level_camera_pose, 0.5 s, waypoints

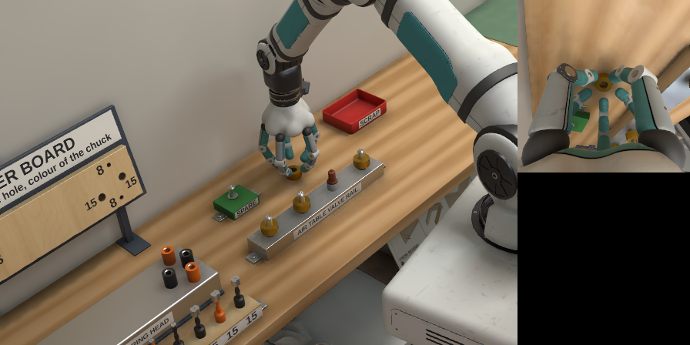R -55 1030 1424, 0 100 0, 23 0 -97, 42, tips 0 -28 146, 25 -8 146, 17 23 146, -18 25 146, -27 -9 146. Camera 1065, -7 59 80, 99 12 0
R486757606500600500523500403042t500500500i500500500m500500500r500500500l500500500

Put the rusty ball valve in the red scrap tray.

R497740593500600500521500402041t500499500i502500500m501501500r501498500
